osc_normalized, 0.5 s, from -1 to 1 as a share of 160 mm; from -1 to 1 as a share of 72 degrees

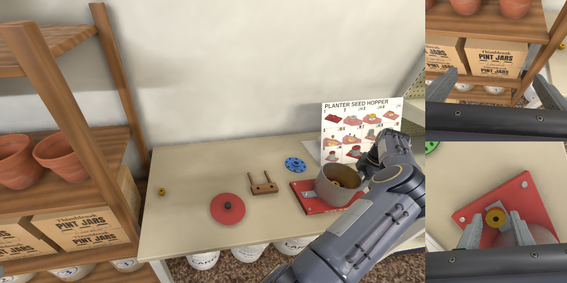R 254 -780 921, 0 0 -100, -75 66 1, 40. L 329 341 1138, 80 -17 -57, -23 -97 -4, 110. Base. Camera 48 -37 1549, 70 -31 -64, -41 -91 0

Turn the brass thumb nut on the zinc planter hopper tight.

[0.000, 0.005, -0.002, 0.001, 0.001, 0.004, 1.00, 0.000, 0.000, 0.000, 0.000, 0.000, 0.000, -1.00, 0.000, 0.000, 0.000]
